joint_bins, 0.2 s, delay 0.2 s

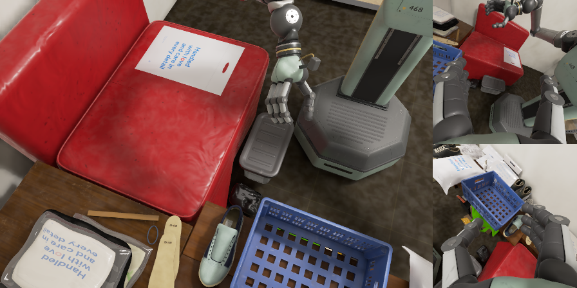R joints 34 68 -9 127 -67 -13 160, 578 -271 915, 73 40 -55, 66 -63 41, 69, tips 0 -50 145, 23 37 147, 0 37 147, -23 37 147. L joints 59 57 -42 99 -67 50 160, 504 138 932, -14 -95 -27, -93 3 38, 126, tips 0 76 145, 23 -74 147, 0 -74 147, -23 -74 147. Torso joints 515. Camera 1028 -255 1596, -40 -22 -89, -39 92 -5

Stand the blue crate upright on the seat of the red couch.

170 108 76 114 115 110 125 118 128 124 127 128 128 128 128 128 128 128 128 128 127 128 128 128 129 128 127 255 128 128 128 128 128 128 128 128 128 128 128 128 130
